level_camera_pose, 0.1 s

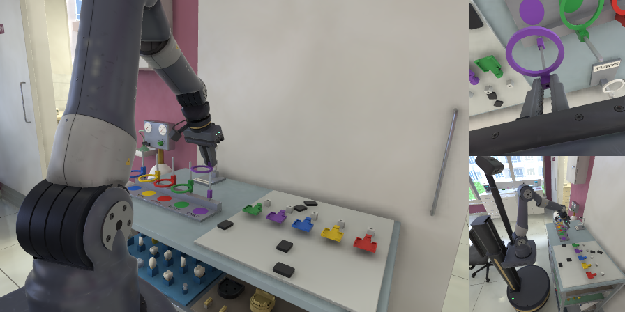R -64 223 826, 22 92 34, -84 0 54, 13. Base. Camera 383, 1 24 97, 100 -4 0
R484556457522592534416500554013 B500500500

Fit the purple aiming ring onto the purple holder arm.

R484557457522592534416500554000
